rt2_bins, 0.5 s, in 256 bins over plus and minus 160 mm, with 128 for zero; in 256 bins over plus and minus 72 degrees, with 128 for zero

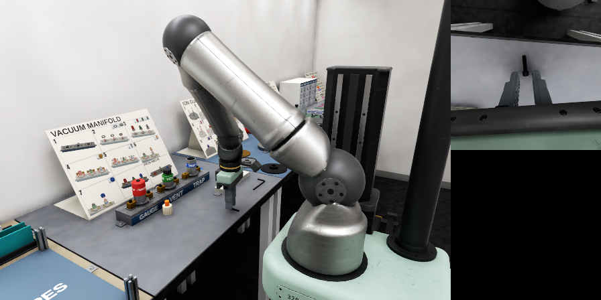R -167 -341 23, 0 0 -100, 99 16 0, 18. Base. Camera 582 109 494, -81 -50 -31, -53 85 -1

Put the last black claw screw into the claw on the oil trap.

0 128 128 120 128 128 128 212 128 128 128
